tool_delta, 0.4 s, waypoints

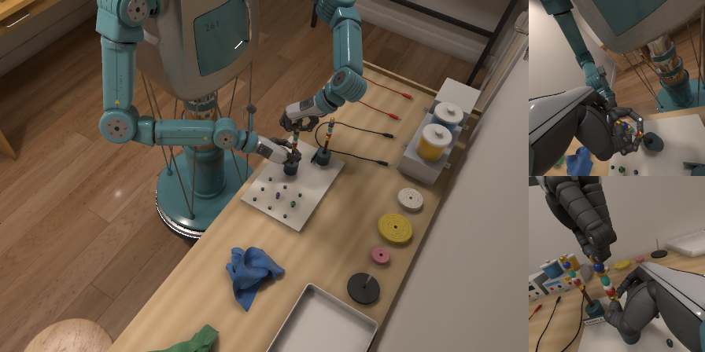R 146 1026 847, 70 50 51, 59 0 -81, 1, tips 18 34 106, 19 55 108, 6 45 62. L 138 943 842, 0 100 0, 100 0 -1, 2, tips 18 -34 106, 19 -57 108, 7 -44 63. Base. Camera 1133, 4 81 59, 100 -5 0

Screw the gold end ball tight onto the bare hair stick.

R500500500500500500499t501507497i502493496m500500500 L500499500499500536501t500501500i500499500m500501500 B500500500
